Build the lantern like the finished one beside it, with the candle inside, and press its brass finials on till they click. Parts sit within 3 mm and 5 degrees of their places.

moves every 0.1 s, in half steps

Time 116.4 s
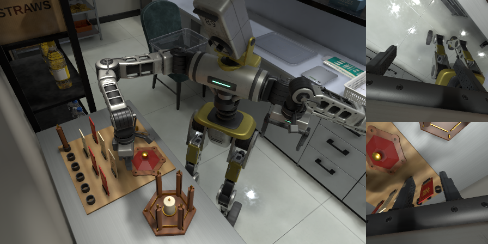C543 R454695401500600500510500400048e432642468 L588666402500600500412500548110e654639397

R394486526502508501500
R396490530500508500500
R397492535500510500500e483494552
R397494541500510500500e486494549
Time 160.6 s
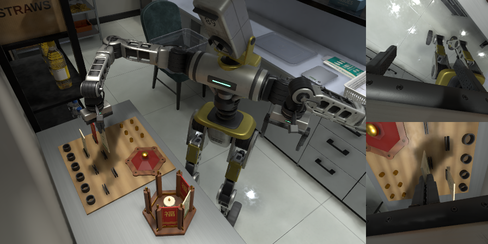C543 R422700445500600500423500436002e428642517 L588666402500600500412500548110e654639397

R578442448501470498500
R581446448501468498500
R584448448500468500500
R584450448500470500500e502464427
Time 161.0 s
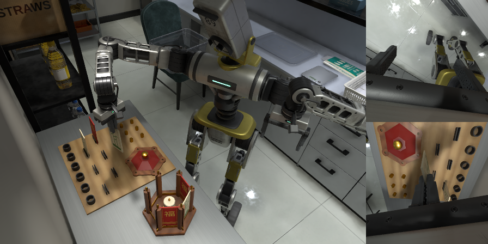C543 R437690435500600500438500422002e426637504 L587666402500600500412500548110e654639397

R585454446500468500500
R585456443498468499500
R586458444498468499500
R586460444500468500500
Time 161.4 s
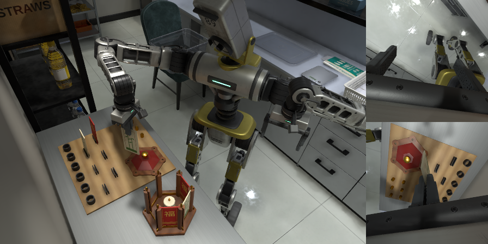C543 R458678421500600500461500408002e428630486 L587666402500600500412500548110e654639397

R587464443500466500500
R590468442501466498500e539468414
R590472442500466497500e546470417
R590478442498466499500
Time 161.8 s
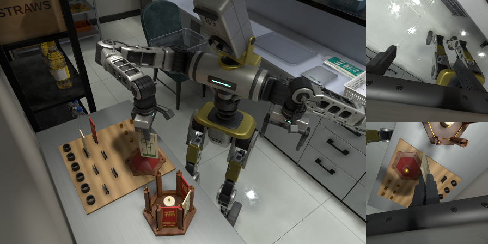C543 R477671408500600501486501401002e436623467 L588666402500600500412500548110e654639397

R585492446498468499500
R573508455500472500500
R547520470500482500500
R521524486498492499500
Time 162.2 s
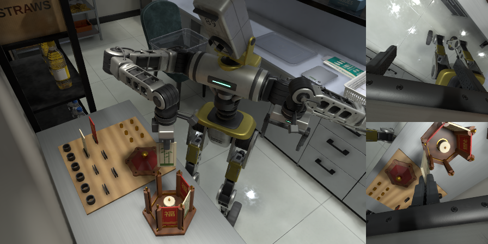C543 R491671399500600501505501400002e446623453 L588666402500600500412500548110e654639397

R504516495
hold
hold
R502512501
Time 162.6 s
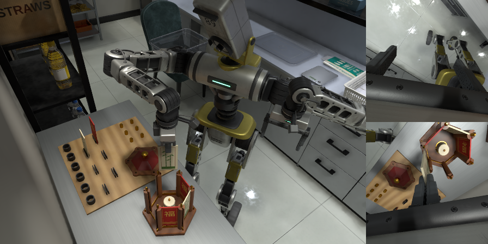C543 R493674397500600500507500400002e446624452 L588666402500600500412500548110e654639397

R502522501
R500526500
R500526500
R500526500
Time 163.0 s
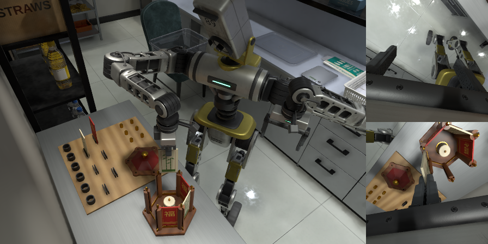C543 R493679398500600500507500400002e445626452 L588666402500600500412500548110e654639397

R500524500
R500514500
hold
hold
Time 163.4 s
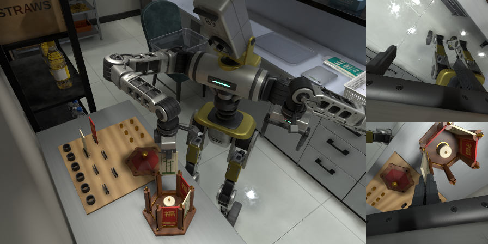C543 R493683398500600500506500400002e445628452 L588666402500600500412500548110e654639397

R500510500500500500509
R500526500
R500550500
R500570500500500500509e496526495
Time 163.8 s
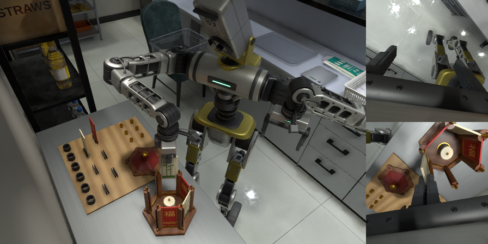C543 R493690398500600500506500400003e444631451 L588666402500600500412500548110e654639397

R500582500500500500509
R500584500
R500582500500500500509
R500572500
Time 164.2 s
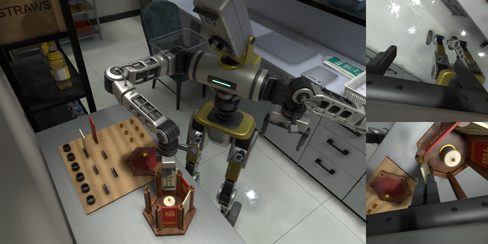C543 R493708398500600500506500400003e444639449 L588666402500600500412500548110e654638397

R500552500
R500532500
R502514501
R500504500499500502509
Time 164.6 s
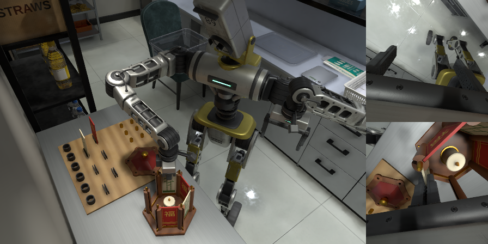C543 R493714398500600500506500400004e445643449 L588666402500600500412500548110e654638397

hold
R500502500
R500502500500500500521
hold
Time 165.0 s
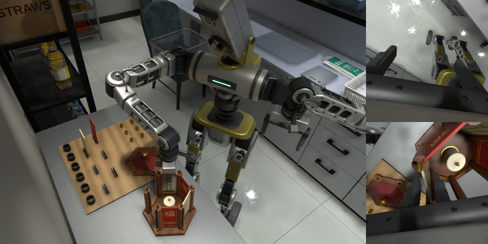C543 R493715397500600500506500400025e445643449 L588666402500600500412500548110e654638397

R500498500
R500486500
R499470502
R492448504500502500500
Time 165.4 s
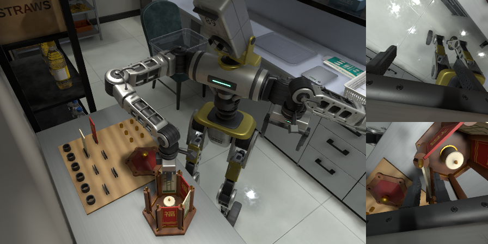C543 R493710398500600500506500400025e444641449 L588666402500600500412500548110e654638397

R483432510500504500500
R455432524500512500500
R429444539501522498500e457468565
R413462547501526498500
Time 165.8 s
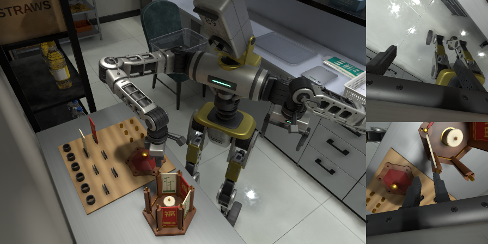C543 R481697404500600500494500400025e438634458 L588666402500600500412500548110e654638397

R406476550502528501500
R405486551502528501500
R405492551500528500505
R403498550500528500500
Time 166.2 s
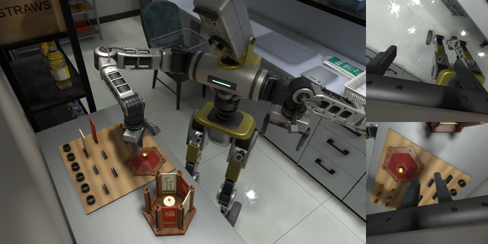C543 R461694416500600499474500404030e429634478 L588666402500600500412500548110e654638397

R403502550502528501500
R405506551502528501500e486506579
R405508551500528500500
R405510551500528500500
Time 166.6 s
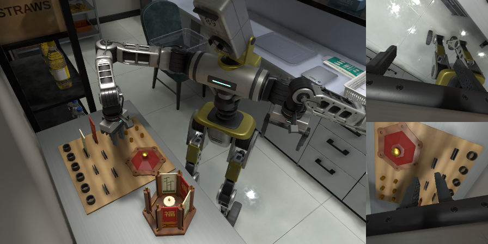C543 R440695427501600500454500411030e426637496 L588666402500600500412500548110e654639397

R405514551502528501500
R404516548502528501500
R406518550500528500500
R405522551500528500500
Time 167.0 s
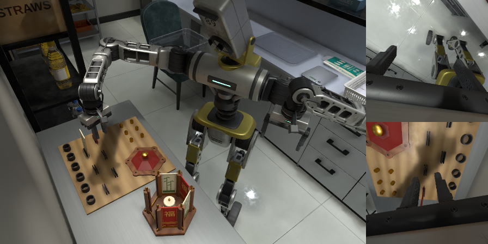C543 R422698437501600500438500421030e426641509 L588666402500600500412500548110e654639397

R406524550500528503500
R407530548500528503500
R411534546500526500500
R421540543500524500500
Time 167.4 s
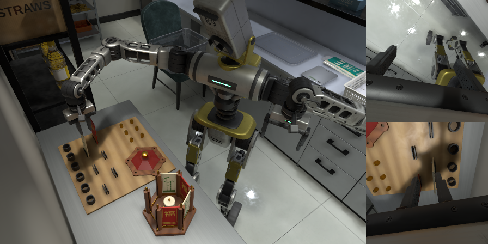C543 R402705448501600500423500436030e427644515 L588666402500600500412500548110e654639397

R433542537499520502500
R456538522502512501500
R480528510502506501500
R493516502
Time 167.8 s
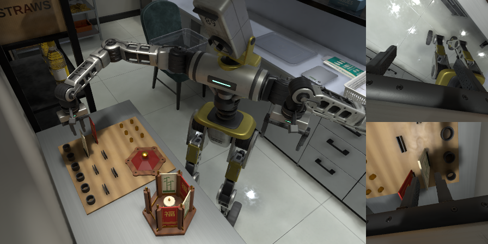C543 R392713454500600500417500444030e427645515 L587666402500600500412500548110e654639397

hold
hold
hold
R502514497e499494494 Le502500501
R502530497
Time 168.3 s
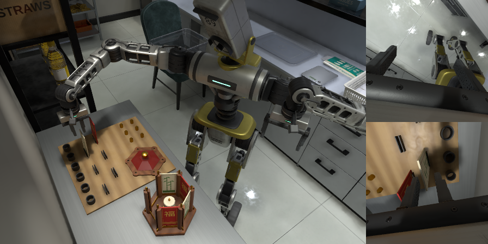C543 R392715454500600500417500444030e427645515 L588666402500600500412500548110e654638397

R501536496
R501534498
R500520500
hold
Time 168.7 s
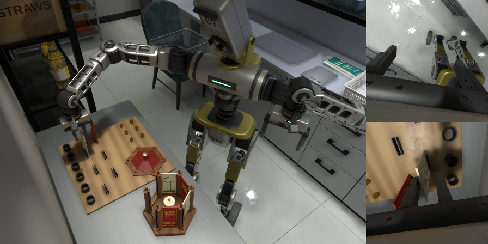C543 R392721453500600500417500444030e427646513 L587666402500600500412500548110e654638397

hold
R500500500500500500471
hold
hold
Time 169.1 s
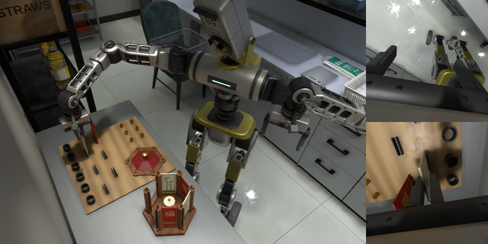C543 R392721453500600500417500444002e427646513 L588666402500600500412500548110e654638397

hold
R500498500
R500486500
R500472500
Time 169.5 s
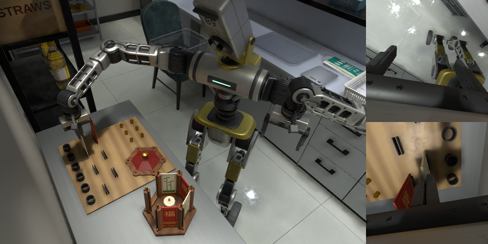C543 R392720453500600500417500444002e427646514 L587666402500600500412500548110e654638397

R500450500
R504434498
R520424483
R539424464
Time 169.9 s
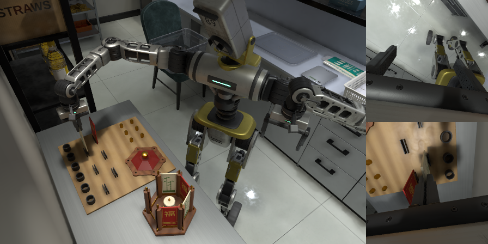C543 R395705451500600500417500444002e427644516 L587666402500600500412500548110e654638397

R555430449
R565438439
R571446435
R573452432e497474450
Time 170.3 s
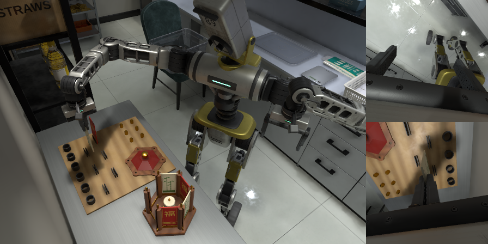C543 R409692438500600500417500444002e426640509 L588666402500600500412500548110e654638397

R576458432e499470444
R576460432
R577462430
R577464430
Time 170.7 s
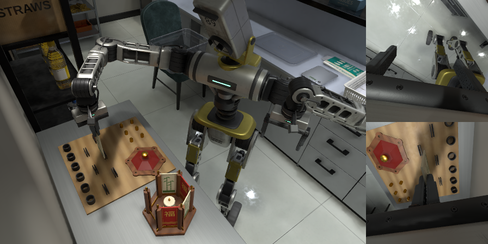C543 R425683422500600501417500444002e426634496 L587666402500600500412500548110e654638397

R577466427
R577468427
R578472428e524474423
R580472430e530472425
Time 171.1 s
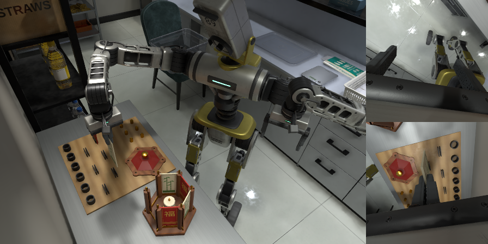C543 R442676406500600501417500444002e430629479 L588666402500600500412500548110e654638397

R578474428e537474423
R579476427
R579480427
R579482427
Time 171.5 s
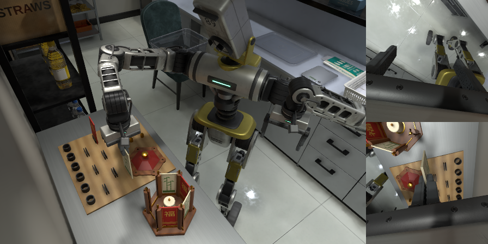C543 R459671390500600501417500444002e439624461 L588666402500600500412500548110e654639397

R580486425
R579492427
R575502433
R564512441
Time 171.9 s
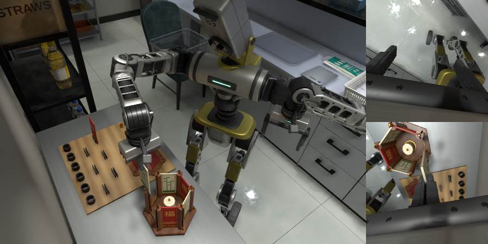C543 R475671374500600501417500444002e454624445 L588666402500600500412500548110e654639397

R543520459
R520520480
R505512494
hold
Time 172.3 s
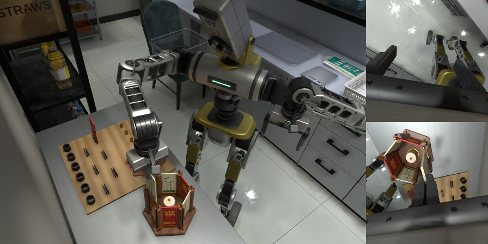C543 R479674370500600500417500444002e460626439 L587666402500600500412500548110e654639397

hold
hold
R500512503
R499524504
R499528502
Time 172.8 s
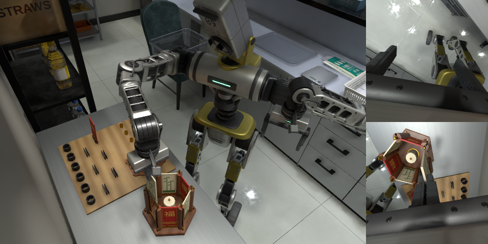C543 R480677371500600500417500444002e459627439 L588666402500600500412500548110e654639397

R499526502
R500526500
R500522500
R500514500
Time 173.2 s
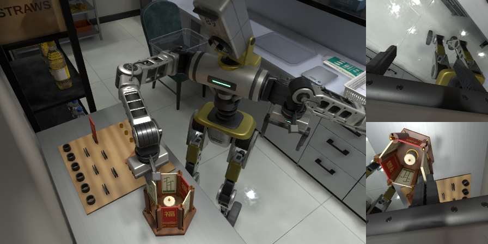C543 R479682371500600500417500444002e458630439 L588666402500600500412500548110e654639397

hold
hold
hold
R500510500500500500509
R500526500
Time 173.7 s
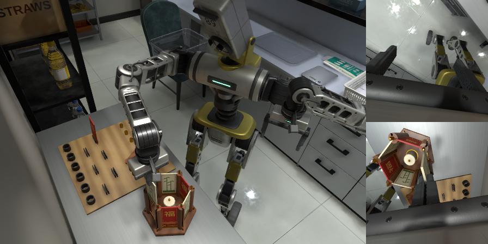C543 R479683371500600500417500444002e457630439 L588666402500600500412500548110e654639397

R500550500500500500509
R500568500500500500509
R500582500500500500509
R500586500e498536496
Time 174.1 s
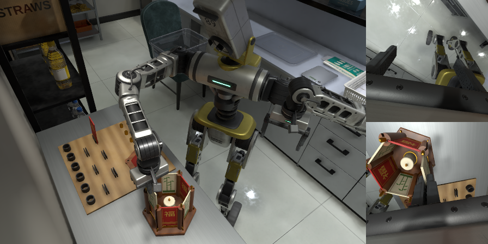C543 R479697371500600500417500444003e456637439 L588666402500600500412500548110e654639397

R500580500498500499509e498530499
R500570500e500532497
R500552500500500500500
R500532500
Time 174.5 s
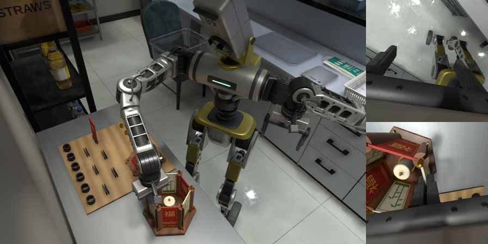C543 R479712371500600500417500444003e457644438 L587666402500600500412500548110e654638397

hold
R499504502500500500509
hold
hold
